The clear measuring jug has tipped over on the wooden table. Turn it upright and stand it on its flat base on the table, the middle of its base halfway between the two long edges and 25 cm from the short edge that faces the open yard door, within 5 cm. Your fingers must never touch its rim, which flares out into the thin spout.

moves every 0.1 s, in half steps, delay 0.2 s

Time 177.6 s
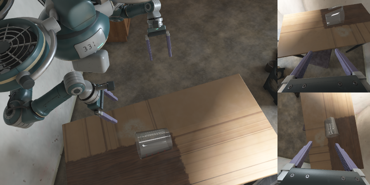C557 R450701356533594509501509400080e380663337 L495724436509578438401498484080e443699494

hold
R500504500 L500504500
R500512500e500512500 L500512500e500512500
R500526500e500526500 L500526500e500528500
R500538500e500540500 L500538500e500540500
R500548500e498546500 L500548500e498544498
R500556500e498550502 L500556500e494544498
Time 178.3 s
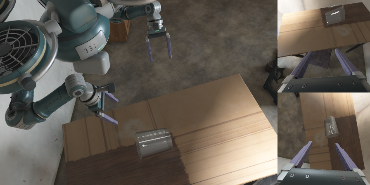C557 R450706356533594509501509400080e380668337 L495729436509578438401498484080e443703494

R500552500e498546500 L500552500e496544498
R500544500e500544500 L500544500e500544500
R500542500e500544500 L500542500e500544500
R500540500e500542500 L500540500e502542502
R500542500e500542500 L500542500e502542502
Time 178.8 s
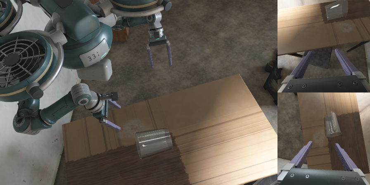C557 R450718356533594509501509400080e379680337 L495742436508578438401498484080e442715494

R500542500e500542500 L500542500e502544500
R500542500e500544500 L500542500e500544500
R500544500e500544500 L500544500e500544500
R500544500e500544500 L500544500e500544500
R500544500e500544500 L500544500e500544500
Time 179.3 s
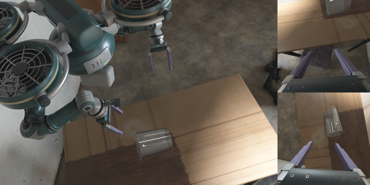C557 R450729356533594509501509400080e380691337 L495753436509578438401498484080e442726494

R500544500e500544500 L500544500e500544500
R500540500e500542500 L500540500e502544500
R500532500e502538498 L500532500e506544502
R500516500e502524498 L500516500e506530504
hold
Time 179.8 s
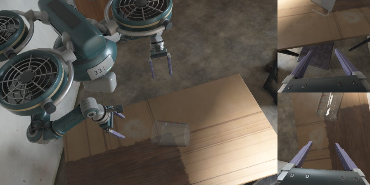C557 R450740356533594509501509400080e380702337 L495763436509578438401498484080e443737494

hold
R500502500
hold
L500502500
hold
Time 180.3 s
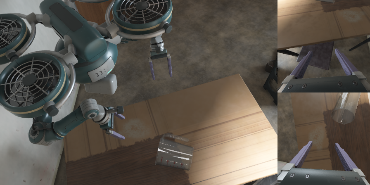C557 R450740356533594509501509400080e380703337 L495764436509578438401498484080e443739494

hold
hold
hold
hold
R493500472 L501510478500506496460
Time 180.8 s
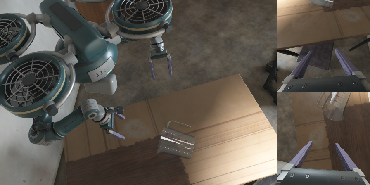C557 R450741356533594509501509400080e380703337 L495764436509578438401498484080e443739494

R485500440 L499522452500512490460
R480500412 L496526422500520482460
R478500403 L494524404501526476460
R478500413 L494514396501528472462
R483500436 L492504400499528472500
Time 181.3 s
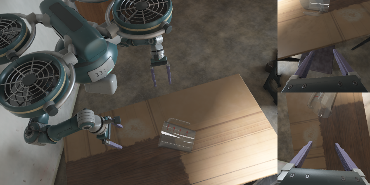C557 R447741343533594510502510400080e376702336 L495768424509577437400507494062e445741491

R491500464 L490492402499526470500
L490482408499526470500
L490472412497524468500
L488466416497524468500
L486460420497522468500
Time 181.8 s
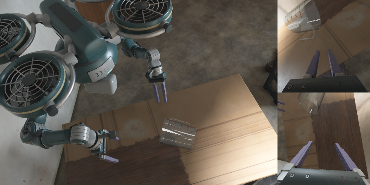C557 R444740331533594509501509400080e373701336 L493767399513574434407532518029e453748478

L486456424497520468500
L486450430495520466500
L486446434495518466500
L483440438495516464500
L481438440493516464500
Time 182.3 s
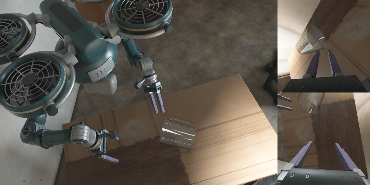C557 R444741331533594509501509400080e373701336 L489755377523566429428560533029e461750461

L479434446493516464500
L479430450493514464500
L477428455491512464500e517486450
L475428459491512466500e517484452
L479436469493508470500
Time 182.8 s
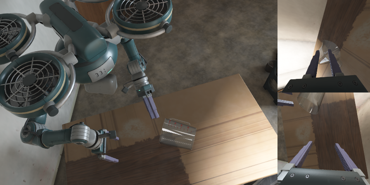C557 R444741331533594509501509400080e373701336 L485739365532555423453580537029e464749449

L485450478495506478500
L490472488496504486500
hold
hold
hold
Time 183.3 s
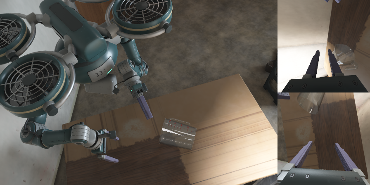C557 R444741331533594509501509400080e373701336 L480727359537544418473590535029e466746440

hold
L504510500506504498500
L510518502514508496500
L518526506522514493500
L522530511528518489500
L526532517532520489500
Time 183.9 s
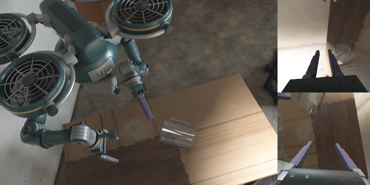C557 R444741332533594509501509400080e373701336 L481729359536547419475588540029e468745440

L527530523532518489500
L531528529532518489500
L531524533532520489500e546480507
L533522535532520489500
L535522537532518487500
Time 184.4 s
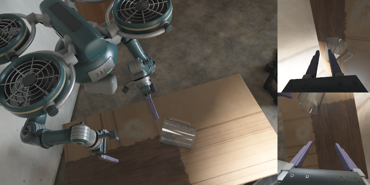C557 R444741331533594509501509400080e373701336 L489737364528566430493574567029e479741440

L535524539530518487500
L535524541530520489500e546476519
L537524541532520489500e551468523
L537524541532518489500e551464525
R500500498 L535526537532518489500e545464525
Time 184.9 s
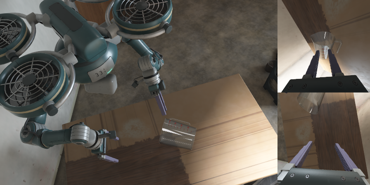C557 R444741331533594509501509400080e373701336 L498743374525580446514552584029e491735444

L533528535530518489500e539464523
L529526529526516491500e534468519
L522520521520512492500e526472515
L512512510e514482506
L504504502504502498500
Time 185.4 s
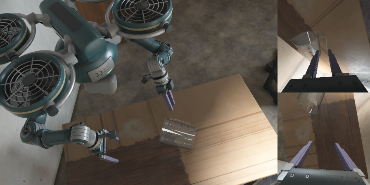C557 R444741331533594509501509400080e373701336 L506750383526590465531527591029e500726450

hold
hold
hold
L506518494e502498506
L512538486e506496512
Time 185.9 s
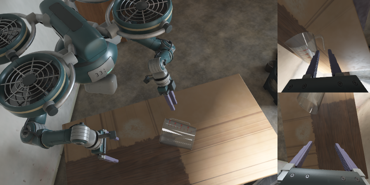C557 R444741331533594509501509400080e373701336 L507751384527590467533523591029e501725450

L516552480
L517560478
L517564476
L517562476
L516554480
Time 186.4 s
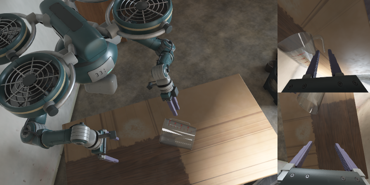C557 R444741331533594509501509400080e373701336 L510760380527591467533523592029e501726451

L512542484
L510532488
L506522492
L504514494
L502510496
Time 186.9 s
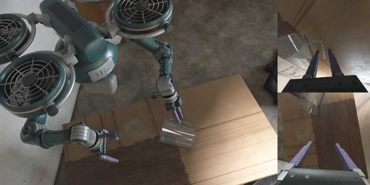C557 R444741331533594509501509400080e373701336 L514773376527591467533523592029e498729450

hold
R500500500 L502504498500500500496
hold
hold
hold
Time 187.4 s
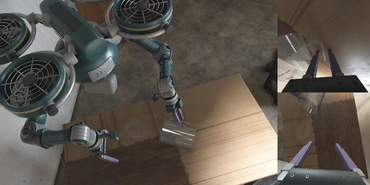C557 R444741331533594509501509400080e373701336 L514775375527591467533523592029e497730449

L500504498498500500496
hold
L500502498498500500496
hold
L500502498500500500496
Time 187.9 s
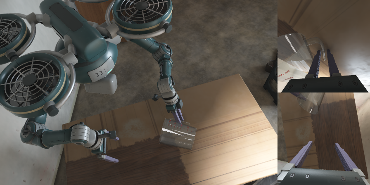C557 R444741331533594509501509400080e373701336 L514775375527590467533523592021e497730449

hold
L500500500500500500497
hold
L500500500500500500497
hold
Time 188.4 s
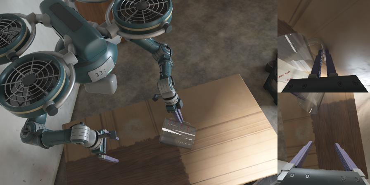C557 R444741331533594509501509400080e373701336 L514775375527590467533523591011e497730449

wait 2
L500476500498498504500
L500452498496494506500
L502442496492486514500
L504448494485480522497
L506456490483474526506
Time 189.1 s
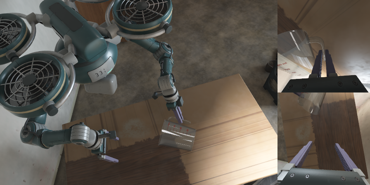C557 R444741331533594509501509400080e373701336 L514768375524591465527528592010e498728449

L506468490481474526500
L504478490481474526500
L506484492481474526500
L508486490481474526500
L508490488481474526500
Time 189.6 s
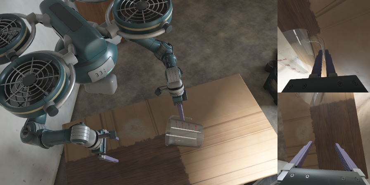C557 R444741331533594509501509400080e373701336 L516761373513589457501543590010e499728449

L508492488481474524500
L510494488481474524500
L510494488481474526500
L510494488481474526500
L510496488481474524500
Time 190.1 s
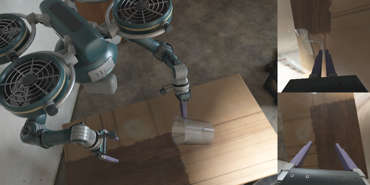C557 R444741331533594509501509400080e373701336 L518758370504583444467554577010e497730451

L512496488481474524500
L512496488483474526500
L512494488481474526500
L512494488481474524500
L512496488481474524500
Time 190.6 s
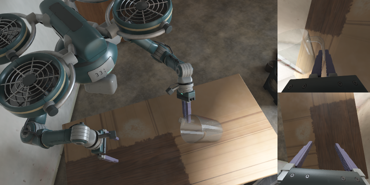C557 R444741331533594509501509400080e373701336 L521757366501574432438554557010e494734452

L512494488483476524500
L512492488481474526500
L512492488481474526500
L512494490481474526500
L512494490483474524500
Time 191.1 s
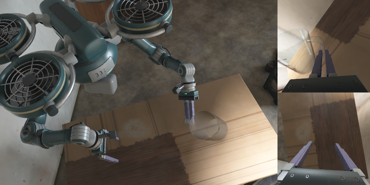C557 R444741331533594509501509400080e373701336 L524756364502564423418545535010e491736451

L514494490483474524500
L512492490481474524500
L512492492481474524500
L512494492481474524500
L512494492483474524500
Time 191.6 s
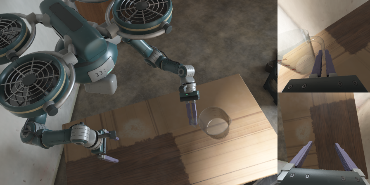C557 R444741331533594509501509400080e373701336 L527755362508552415404528509010e486740450

L510496494485478522500
L508496494488482518500
L506498496490486514500
L504498498492490510500
L502498500496494504500
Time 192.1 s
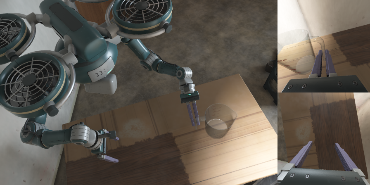C557 R444741331533594509501509400080e373701336 L529754360516543411401509487010e480743449

hold
hold
L500512500496500500500
L500524504494500500500
L500526504
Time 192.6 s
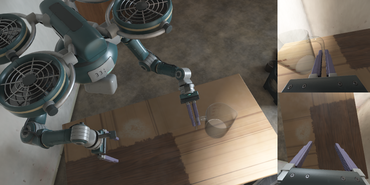C557 R444741331533594509501509400080e373701336 L530754360518540410402505483010e478744448

L500518502
L500510500
L500506500
L500504500
L500504500500500500500
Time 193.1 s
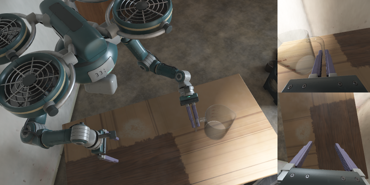C557 R444741331533594509501509400080e373701336 L530758360518538409402504483010e477745449

hold
hold
L502504502500500502520
hold
hold
L500504502
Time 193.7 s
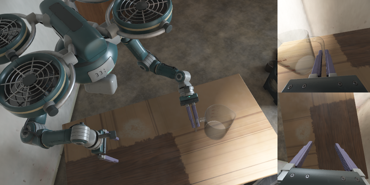C557 R444741331533594509501509400080e373701336 L530759360517538409402504483009e476745449

hold
hold
L500498504
L495490522
L489480546
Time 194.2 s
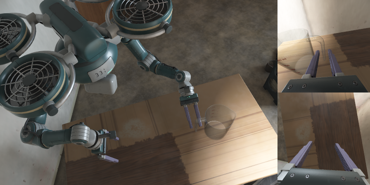C557 R444741331533594509501509400080e373701336 L530759360517538409402504483029e477745449

L480470572
L476464587500500500540
L472462589500500500540
L470464581500500500540
L473472563500502500540
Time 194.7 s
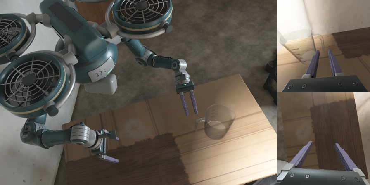C557 R444741331533594509501509400080e373701336 L525752378518538409402504482035e472747463

L479480546500502500536
L489490524
hold
L500500500
hold
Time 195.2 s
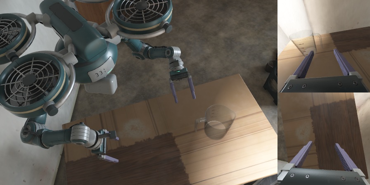C557 R444741331533594509501509400080e373701336 L520747389517538409402504483075e468747471

hold
hold
hold
hold
hold
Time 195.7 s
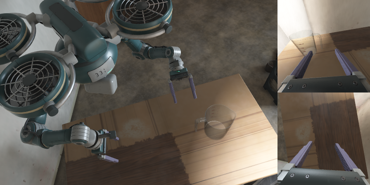C557 R444741331533594509501509400080e373701336 L520747389517538409402504483080e468747471

hold
hold
hold
hold
hold
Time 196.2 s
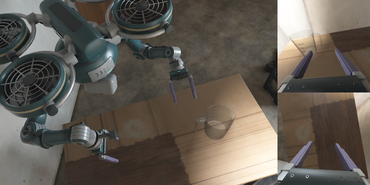C557 R444741331533594509501509400080e373701336 L520747389517538409402504483080e468747471

done
